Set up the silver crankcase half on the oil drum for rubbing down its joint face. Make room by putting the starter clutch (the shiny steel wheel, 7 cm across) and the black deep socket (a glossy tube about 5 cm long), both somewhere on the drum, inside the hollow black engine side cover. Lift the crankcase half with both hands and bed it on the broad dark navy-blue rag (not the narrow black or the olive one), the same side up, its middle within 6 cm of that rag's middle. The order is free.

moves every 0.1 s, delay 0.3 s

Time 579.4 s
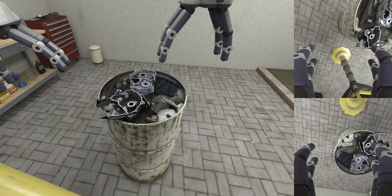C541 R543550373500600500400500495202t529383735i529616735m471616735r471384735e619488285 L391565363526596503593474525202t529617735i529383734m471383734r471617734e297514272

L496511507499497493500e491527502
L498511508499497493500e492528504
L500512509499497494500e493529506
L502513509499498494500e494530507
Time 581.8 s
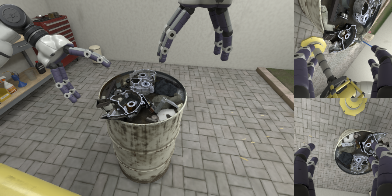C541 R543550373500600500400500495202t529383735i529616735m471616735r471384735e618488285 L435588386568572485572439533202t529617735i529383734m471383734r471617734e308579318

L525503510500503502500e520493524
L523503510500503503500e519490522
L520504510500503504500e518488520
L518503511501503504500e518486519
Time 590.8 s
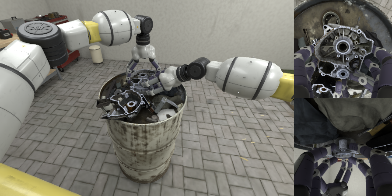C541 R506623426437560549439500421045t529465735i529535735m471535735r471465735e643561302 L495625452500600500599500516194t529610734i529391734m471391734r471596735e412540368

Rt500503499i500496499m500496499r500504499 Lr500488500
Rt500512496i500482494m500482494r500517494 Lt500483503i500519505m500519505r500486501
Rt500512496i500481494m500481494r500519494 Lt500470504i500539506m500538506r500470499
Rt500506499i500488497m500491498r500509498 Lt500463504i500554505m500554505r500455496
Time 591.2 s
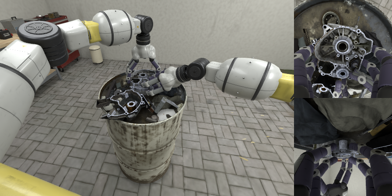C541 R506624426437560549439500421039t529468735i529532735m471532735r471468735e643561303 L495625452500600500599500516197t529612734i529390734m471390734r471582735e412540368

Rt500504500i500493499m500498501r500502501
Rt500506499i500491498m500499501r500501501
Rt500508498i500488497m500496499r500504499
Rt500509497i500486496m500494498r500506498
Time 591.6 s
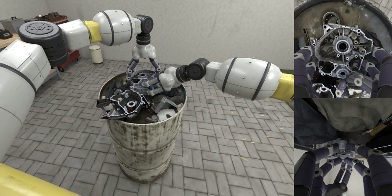C541 R506624426437560549439500421024t529475733i529524732m471517731r471483730e643561303 L495625452500600500599500516187t530606735i529393735m471394735r471579735e412540368

Rt500510497i500484495m500494498r500506498
Rt500511497i500483495m500495499r500506499
R500499500t500512496i500482494m500495498r500505498 L500499499
R500492500i500481494m500494498r500506498 L500492499
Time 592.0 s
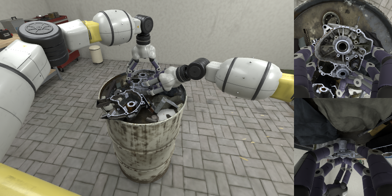C541 R506624426437560549439500421022t529476733i529524733m471512729r471488729e643561302 L495625452500600500599500516187t530605735i529393735m471394735r471579735e412540368

R499483500t500513495i500480492m500493497r500506497 L500484499
R499474500t500514495i500479492m500493497r500507497e500485499 L500475499
R500469500i500478492m500492497r500508497e500483499 L501469499
R500471501t500515494i500477491m500491496r500509496e499484499 L501471499
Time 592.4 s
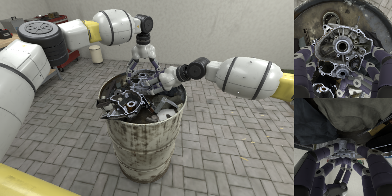C541 R506622425437560549439500421022t530477734i529524734m471511729r471489729e643560302 L495624451500600500599500516187t530606735i529393735m471394735r471579735e412539367

R500477502t500516494i500476491m500490496r500510496e500490499 L501473500
R499486501t500514494i500477491m500492496r500508496e499494500 L501482499
Rt500513495i500479492m500493497r500506497e500497500
R500497500t500512495i500481493m500495498r500505498
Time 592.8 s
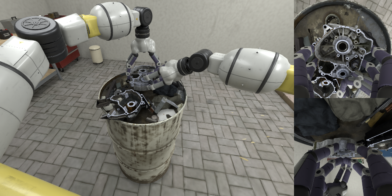C541 R506612426437561548439500421022t530477734i529524734m471511729r471490729e643554302 L495614451501600499599499516187t530605735i529393735m471394735r471579735e413536367

Rr500504498
R501497500t499514494i500477491m500492496r500508496 L502494498
R509496497501499500500t499520492i500469487m500484493r500516493 L509493495501499501500
R519496494501498500500t500521491i500468486m500483492r500517492 L518493492501498501500
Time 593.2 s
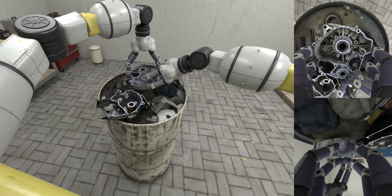C541 R506612426437561548439500421022t530477734i529524734m471511729r471489729e643555302 L495614451501600499599499516187t530605735i529393735m471394735r471579735e413535366

R531496491501498501500t500523490i500466485m500481491r500519491e524507486 L528493488501497501500
R537496489500497501500i500465485m500481491r500520491e529510482 L534493485501496501500
R542497487500496501500t500524489i500464484m500480490r500520490e531513480 L539493483501496501500
R543495488500495501500t500525489m500479490r500521490e530514479 L540491484502496501500e528493497
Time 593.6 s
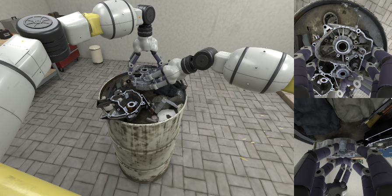C541 R513611423436560548441500420021t530477734i529524733m471510729r471490729e649556298 L501613449501600499598499518187t530605735i529393735m471394735r471579735e417535366

R543497486500495500500t500526489i500463483m500478489r500522489e529516479 L540494482501496501500e530495496
R543497488500496500500i500462482m500477488r500523488e528513478 L540494483501495501500e530494495
R541500487500496500500t500527488i500461482m500476488r500524488e525514479 L538497484501496501500e531499495
R536504489500496501500e521514481 L534501485501496501500e526501495
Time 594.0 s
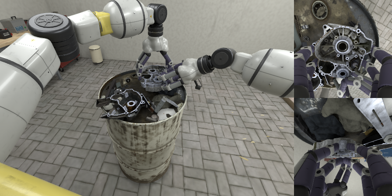C541 R530611418433560543446500416021t530477734i529523733m471510729r471490729e661561290 L517613442501600499597500524187t530605735i529393735m471394735r471579735e428534365

R524513493 L523509490e517503497
R512519496 L512516494e506506499
R503521499500500500500t500526489i500462483m500477489r500522489 L504517498e501508501
R500517501 L500513499e498506502
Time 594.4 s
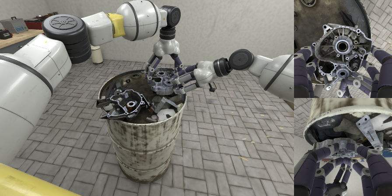C541 R545614413431560540450500413021t530478734i529523733m471510729r471491729e669567282 L530615437500600500596500529187t530605735i529393735m471394735r471579735e438536364

R500512500 L500508499e497503501
R500509500t500524489i501463483m500479489r500521489 L500505499e498501500
R499505500t500523490i501464484m500480490r500520490 L500501499e500501500
R499502501i501465485m500481491r500519491 L500498500500499500500e501500500
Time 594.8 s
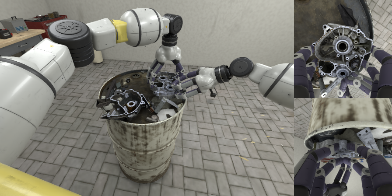C541 R546622412430560539451500413021t530478734i529524734m471510729r471490729e670572281 L531624436500600500596500529187t530605735i529393735m471394735r471579735e438539364

Ri501465485 Le501500500
R499500500
hold
Rt500522490i501466485m500482491r500518491 L499498499
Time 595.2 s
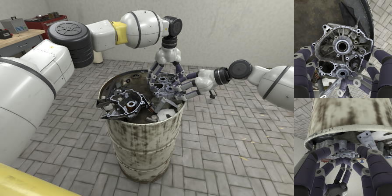C541 R546623413431560539451500413021t530478734i529524734m471510729r471490729e670572282 L532625437500600500596500529187t530605735i529393735m471394735r471579735e438540365

R499501500t500517493i501474490m500486494r500514494 L499503499t499474504i501539505m501539505r500467498
Rt500506498i500491497m500495498r500505498 Lt500491502i500513503m500513503r500489500
Rt500499500i500501500m500501500r500499500 Lt500501500i500499500m500499500r500501500
Rt500497500i500503500m500503500r500497500 Lt500503500i500497500m500497500r500503500
Rt500495500i500504500m500504500r500496500 Lt500504500i500496500m500496500r500505500
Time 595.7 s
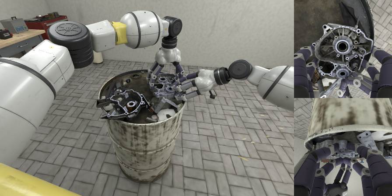C541 R546623413431560540451500413022t530477734i529524734m471510730r471490730e670572282 L532625437500600500596500529188t530606735i529393735m471393735r471579735e437540365

Rt500488500i500512500m500517502r500483502 L499503500t500508501i500493501m500492501r500530500
Ri500514501m500519504r500481504 L499502501t500507501i500494500m500493500r500530501
Rt500495501i500507501m500516504r500484504 Lt500505500m500497500r500525499
Ri500500501m500509502r500491502 Lr500510499
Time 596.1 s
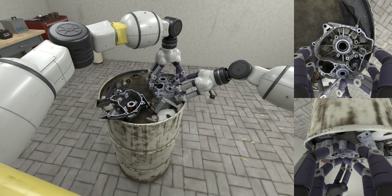C541 R546623413431560540450500413035t530470734i529530734m471517730r471483730e670572282 L532625436500600500596500529201t530612735i529386734m471386735r471591736e437540365

Rt500501500i500497500r500495501
hold
Rm500501501 Lt500499500
hold
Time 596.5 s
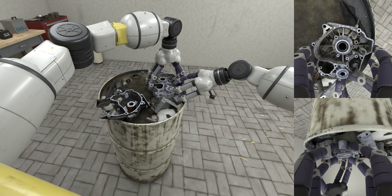C541 R546623413431560540450500413046t530465735i529536735m471534734r471466734e670572282 L532626436500600500596500530202t530618735i529383734m471383735r471617734e438540365

hold
R504492498 L500491500
R508484496 L500480500
R514478492 L500467500
R516478489 L498462499500502501500t500494500i500506500m500506500r500494500
R522475488 L485466497498510503500t500488500i500512500m500512500r500488500
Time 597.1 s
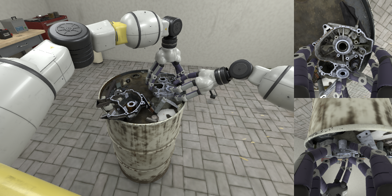C541 R547620412431560540450500413045t530465734i529536735m471535735r471465734e672571280 L531622436500600500596500530202t530617735i529383734m471383735r471617735e438539364

R527470485e517486481 L472473494495520505500i500512500r500488500e498492500
R530468483e519485479 L462485492493526507500t500492499i500511499m500510499r500489499e491490498
R531468483e518487478 L458492491493529508500t500495500i500511500m500510500r500489500e487491500
R529470484e515490480 L457494490493530508500t500495500i500512500m500511500r500488500e484492501
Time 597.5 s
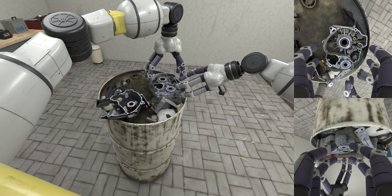C541 R556609407431560540450500414045t530465734i529536735m471535735r471465734e678567274 L526608435497600498599503515186t530606735i529395735m471395735r471605735e436533364

R525474486e512491483 L456495491492529508500t500493500i500512500m500511500r500488500e485497502
R519479490 L455497491490529508500t500492500i500512500m500511500r500488500
R514485492 L456499491488529507500t500492500i500512500m500511500r500488500
R507493496 L456500491487529507500t500492500i500512500m500511500r500488500e490496500
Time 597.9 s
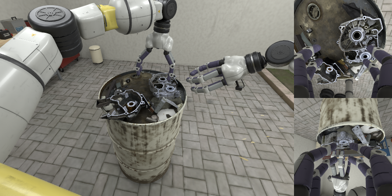C541 R568597400431560541450501414045t530465734i529536735m471535735r471465734e685562265 L508604432485599494595512472163t530598735i529409735m471408735r471590735e428529364

L456500491487528507500t500491500i500512500m500511500r500488500e493484496
L456500490486528507500t500491500i500512500m500511500r500488500e492483495
L457500491486527506500t500490500i500512500m500511500r500488500e491484495
L457503491485527505500t500490500i500512500m500511500r500488500e489488496
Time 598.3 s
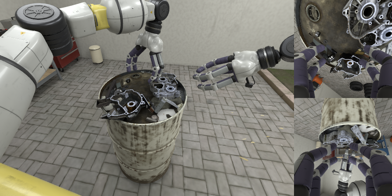C541 R572593398431560540450500413045t530465734i529536735m471535735r471465734e687561262 L489604427473595487573512433137t530586735i529424734m471422735r471575734e420526364

L456504491483527504500t500490500i500512500m500512500r500488500e487496499
L457505491482525504500t500490500i500512500m500512500r500488500e486502500
L457505492483524504500t500490500i500512500m500512500r500488500e489496499
L464505492485521503500t500489500i500512500m500512500r500488500e491495498
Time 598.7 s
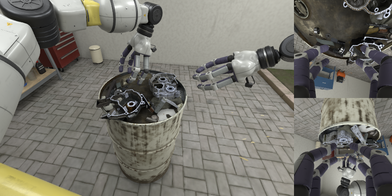C541 R572593398431560540450500413045t530465734i529536735m471535735r471465734e686561263 L470604423461590482539499408109t530574735i529439734m471436735r471561734e414521363

L469504492487518503500t500488500i500512500m500512500r500488500e491498499
L478504495490513503500t500488500i500512500m500513500r500488500
L483503497493510502500t500488500i500512500m500513500r500488500
L491501498496505501500t500487500i500511500m500513500r500489500
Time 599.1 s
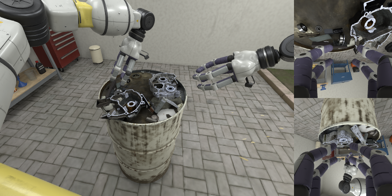C541 R572593398431560540450500413045t530465734i529536735m471535735r471465734e686561263 L454605420451584477509479403080t530559735i529454735m471450735r471546735e408519362

Lt500487500i500505500m500506500r500495500
Lt500487500i500504500m500506500r500497500
Lt500499500m500503500r500498500
L500501500500500501500t500493497i500513496m500515496r500487496
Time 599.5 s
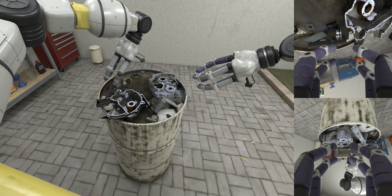C541 R572593398431560540450500413045t530465734i529536735m471535735r471465734e686561263 L450606419448582476500473404050t530542735i529467735m471465735r471533735e406520362

L500501500500500500500t500494500i500501500m500501500r500499500
L499501500502500497500t500489497i500511496m500512496r500489496
L498501499503499494500t500499501i500494502m500494501r500506502
L496500498505498490500t500501501m500495501
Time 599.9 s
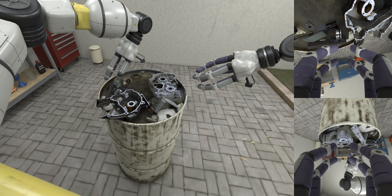C541 R572593398431560540450500413045t530465734i529536735m471535735r471465734e686561263 L450606419447582476500472404033t530533733i529475733m471474733r471525733e406520362

L496501498507498486500
L496505497508498484500m500497501
L495512496507497484500
L498524498504498489500
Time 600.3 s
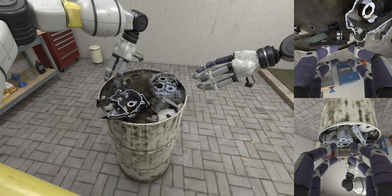C541 R572593398431560540450500413045t530465734i529536735m471535735r471465734e686561262 L449607419458589482499480402036t530531734i529470734m471470734r471530734e393518360

L499535500e485514502
L501534501e497513504
L500525500e500510504
L499519499e498508502
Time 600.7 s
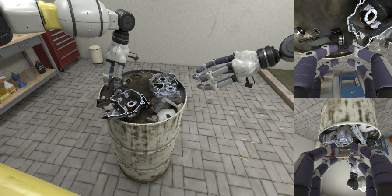C541 R572593398431560540450500413045t530465734i529536735m471535735r471465734e687561262 L449617418472595488498487401037t530531735i529469734m471469734r471531734e379521358

L500515500
L500509500
L500503500
hold
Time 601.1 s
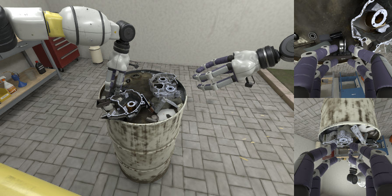C541 R572593398431560540450500413045t530465734i529536735m471535735r471465734e686561263 L449626418472595487499486401037t530531735i529469734m471469734r471531734e380524360

Lt500495500i500505500m500504500r500495500
hold
Lt500495500i500505500m500505500r500495500
Lt500495500i500505500m500504500r500495500
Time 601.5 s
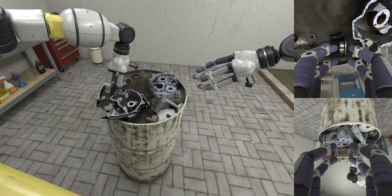C541 R572593398431560540450500413045t530465734i529536735m471535735r471465734e686561262 L449626418472595487499486401035t530530735i529470735m471470734r471530735e379525360

Lt500495500i500505500m500504500r500495500
Lt500495500i500505500m500504500r500495500
Lt499500500i500501500m500504500r500495500
Li500499500m500504500r500495500
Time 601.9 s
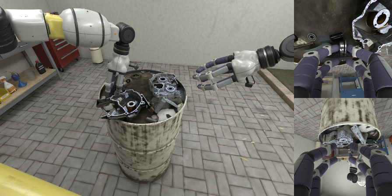C541 R572593398431560540450500413045t530465734i529536735m471535735r471465734e686561262 L449626418472595487499486401021t530523735i529476735m471475734r471523735e379525360

L500500500m500504500r500495500
Lt500499500m500504500r500495500
Lm500505500r500495500
Lm500505500r500495500
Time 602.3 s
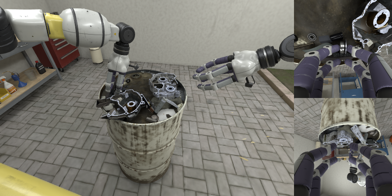C541 R572593398431560540450500413045t530465734i529536735m471535735r471465734e686561262 L449626418472595487499486401022t529523735i529476735m471480734r471517735e379525360

Lm500505500r500495500
Lm500505500r500495500
Lm500505500r500495500
Lm500505500r500494500
